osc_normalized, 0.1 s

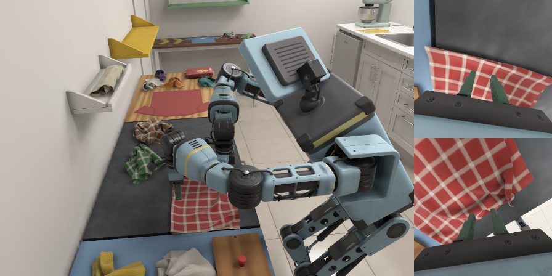R 442 -16 864, 1 -2 -100, -41 -91 2, 34. L 617 56 862, 0 0 -100, 0 -100 0, 34. Base. Camera 548 1049 1600, -4 -88 -46, -100 7 -4

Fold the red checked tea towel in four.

[-0.006, 0.036, -0.018, -0.003, -0.009, 0.096, 0.38, 0.001, -0.028, -0.022, 0.000, 0.000, 0.000, 0.39, 0.000, 0.000, 0.000]
